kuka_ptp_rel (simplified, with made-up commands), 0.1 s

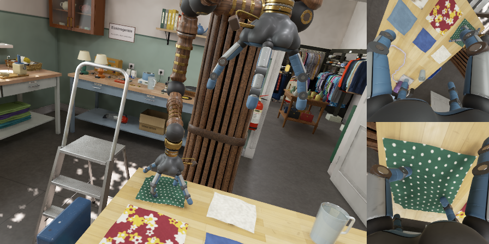R joints -30 -11 7 94 2 -82 44, 422 -117 868, 1 1 -100, 93 -37 0, 112, tips 0 -66 178, 144 0 159, 1 65 178, -146 0 158. L joints -57 87 85 102 -88 -96 45, 681 147 1428, 0 0 -100, 0 -100 0, 195, tips 0 110 179, 110 0 179, 0 -110 179, -110 0 179. Torso joints 715. Camera 1272 140 1524, -91 -25 -34, -32 93 17

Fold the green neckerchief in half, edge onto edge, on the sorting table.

R: PTP_REL {A1 0.66, A2 -1.27, A3 0.98, A4 1.02, A5 0.45, A6 0.20, A7 -1.63}
R: GRIP(90.1)
R: SET_thumb({thumb_x 0.0, thumb_y 5.2, thumb_z -0.9})
R: SET_index({index_x -4.2, index_y 0.0, index_z 3.2})
R: SET_middle({middle_x 0.9, middle_y -7.0, middle_z -1.8})
R: SET_ring({ring_x 3.0, ring_y 0.0, ring_z 2.0})
